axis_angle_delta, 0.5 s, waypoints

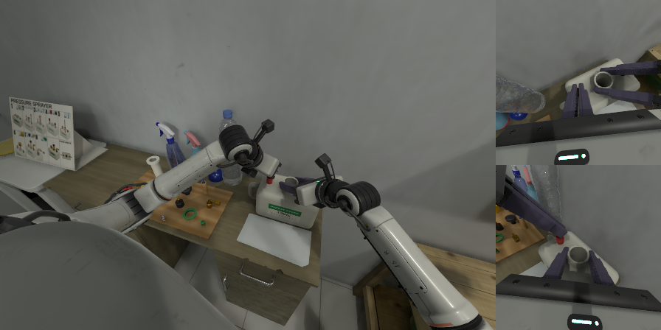R 576 185 149, 43 68 -59, 85 -53 0, 49. L 556 253 176, 63 -4 -78, -6 -100 0, 4. Base. Head 36 40. Camera 139 49 594, 62 44 -64, 58 -81 0

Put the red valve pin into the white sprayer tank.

right position: 0.0 0.0 0.0; rotation: 0.95 -0.15 -0.27 0.4; gripper: 3.9
left position: -0.1 0.0 0.2; gripper: 5.0
base: 0.0 0.0 0.0
head: -0.1 0.0
